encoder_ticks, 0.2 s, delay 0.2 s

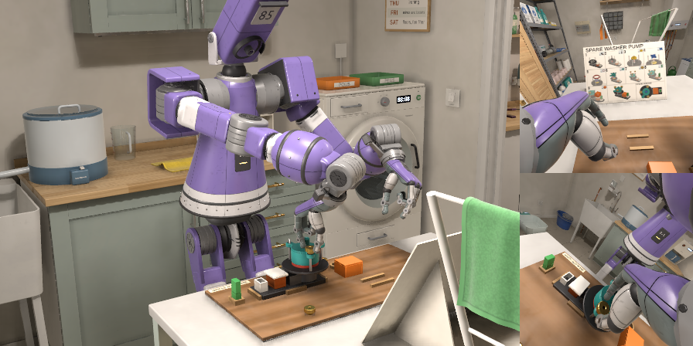R joints 90 -5 -100 20 107 -114 -161, 479 -68 127, 0 1 -100, -99 -14 0, 17, tips 15 24 124, 15 70 126, 6 43 74, -10 40 66. L joints 27 30 -7 116 35 -81 45, 484 193 163, 11 -46 -88, -97 -25 0, 23, tips 15 -20 125, 15 -73 126, 7 -43 74, -10 -40 66. Torso joints 535. Base. Camera 1665 -889 665, -84 49 -24, 51 86 -3
3069,1986,909,2271,3270,754,211,17,15,24,124,15,70,126,6,43,74,-10,40,66,2352,2388,1972,3363,2451,1126,2565,23,15,-20,125,15,-73,126,7,-43,74,-10,-40,66,535,0,0,2048

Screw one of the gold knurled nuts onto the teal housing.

3068,1979,909,2255,3269,753,207,13,15,28,125,15,64,126,6,43,74,-10,41,65,2352,2388,1972,3363,2451,1126,2565,23,15,-20,125,15,-73,125,7,-43,74,-10,-40,65,535,0,0,2048
